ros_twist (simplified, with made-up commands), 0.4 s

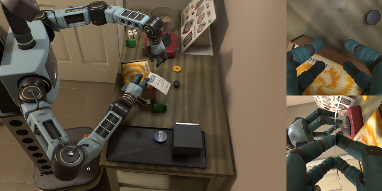R 510 -80 164, 60 80 -8, -16 3 -99, 0, tips 18 -4 130, 19 6 130, -19 4 130, -19 -5 130. L 601 47 146, 15 6 -99, 46 -89 1, 26, tips 18 21 131, 19 -21 131, -19 -21 131, -19 21 131. Base. Camera 361 -872 1040, 11 62 -78, 98 -18 0

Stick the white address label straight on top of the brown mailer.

right_twist: {linear: {x: -0.071, y: 0.091, z: 0.005}, angular: {x: 0.09, y: -0.01, z: 0.60}}
right_gripper: {position: 0.000}
right_thumb: {thumb_x: 0.000, thumb_y: 0.000, thumb_z: 0.000}
right_index: {index_x: 0.000, index_y: 0.000, index_z: 0.000}
right_middle: {middle_x: 0.000, middle_y: 0.000, middle_z: 0.000}
right_ring: {ring_x: 0.000, ring_y: 0.000, ring_z: 0.000}
left_twist: {linear: {x: 0.000, y: 0.000, z: 0.000}, angular: {x: 0.00, y: 0.00, z: 0.00}}
left_gripper: {position: 0.026}
left_thumb: {thumb_x: 0.000, thumb_y: 0.000, thumb_z: 0.000}
left_index: {index_x: 0.000, index_y: 0.000, index_z: 0.000}
left_middle: {middle_x: 0.000, middle_y: 0.000, middle_z: 0.000}
left_ring: {ring_x: 0.000, ring_y: 0.000, ring_z: 0.000}
cmd_vel: {linear: {x: 0.000, y: 0.000}, angular: {z: 0.000}}
